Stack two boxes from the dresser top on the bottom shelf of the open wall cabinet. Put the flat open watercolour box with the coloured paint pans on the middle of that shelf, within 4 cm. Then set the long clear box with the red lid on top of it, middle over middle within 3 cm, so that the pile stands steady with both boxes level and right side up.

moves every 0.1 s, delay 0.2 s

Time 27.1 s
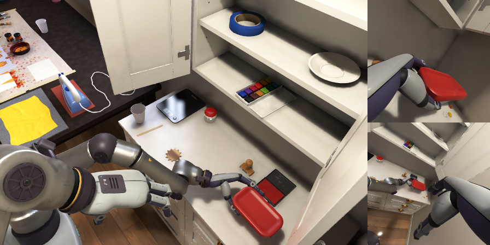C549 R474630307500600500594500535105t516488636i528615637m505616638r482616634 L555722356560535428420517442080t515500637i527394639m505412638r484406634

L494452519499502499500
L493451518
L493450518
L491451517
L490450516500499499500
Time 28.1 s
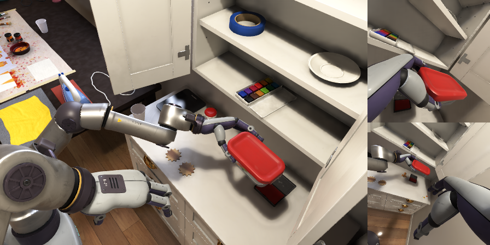C549 R474630307500600500594500535105t516488636i528615637m505616638r482616634 L546669375561534428421517441081t516500637i527394639m505412638r484406634

L497459528500486501500
L502466531500484500500
L505473535500482500500
L504480533500482500500
L503486532500482499500
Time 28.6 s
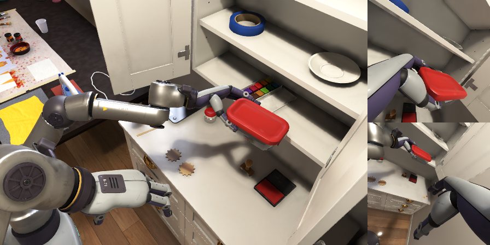C549 R474630307500600500594500535105t516488636i528615637m505616638r482616634 L544647390576535445437516424081t517500637i527394639m505412638r484406634

L503491531500481498500
L501495529500481498500
L499498526500482498500
L499502526500483498500t502466499i499513502
L500505522500485498500
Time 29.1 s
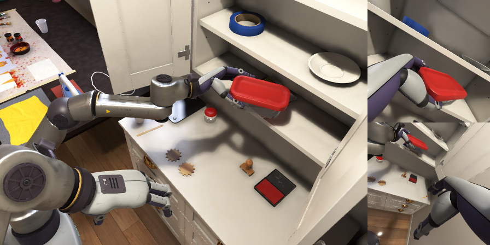C549 R474630307500600500594500535105t516488636i528615637m505616638r482616634 L545641408591534474467517407081t517500637i527394639m506412638r484406634

L501505519500488497500
L503503513500494497500
L505503508499498498500
L503501503
hold
